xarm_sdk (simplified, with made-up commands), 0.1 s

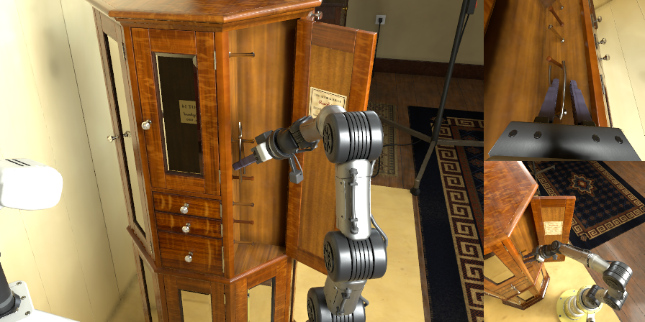R 436 -65 1088, 73 22 -64, -20 97 9, 22. Camera -443 463 1725, 73 -44 -52, -52 -85 -1
arm.set_servo_cartesian([436.1, -64.8, 1088.5, 171.6, 49.5, -174.5])
arm.set_gripper_position(237)

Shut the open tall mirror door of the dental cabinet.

arm.set_servo_cartesian([417.9, -70.8, 1102.6, 171.6, 49.5, -175.2])
arm.set_gripper_position(3)
